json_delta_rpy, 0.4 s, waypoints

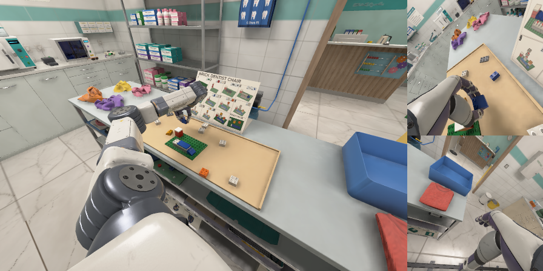R 351 -486 308, 0 0 -100, 100 0 0, 96, tips 15 -12 123, 21 106 124, 4 106 125, -13 107 122, -28 104 102. L 443 676 76, 0 0 -100, 38 -93 0, 26, tips 15 -26 124, 25 -66 126, 7 -67 125, -10 -41 57, -22 -42 51. Base. Head 52 39. Camera 104 67 518, 48 61 -63, 78 -62 0

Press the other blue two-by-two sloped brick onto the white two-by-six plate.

{"right": {"position": {"x": -0.3, "y": -0.2, "z": 0.0}}, "left": {"position": {"x": -20.6, "y": -15.1, "z": 20.9}, "rotation": {"roll": 0.3, "pitch": -0.5, "yaw": -23.3}, "grip": 0.11, "thumb": {"thumb_x": 3.0, "thumb_y": -28.0, "thumb_z": -10.0}, "index": {"index_x": -2.8, "index_y": 15.9, "index_z": -5.2}, "middle": {"middle_x": -1.9, "middle_y": 14.0, "middle_z": -5.0}, "ring": {"ring_x": -0.2, "ring_y": -2.2, "ring_z": -1.2}, "little": {"little_x": 0.3, "little_y": -0.2, "little_z": -0.2}}, "base": {"forward": 0.0, "left": -0.1, "turn_left": 0.0}}
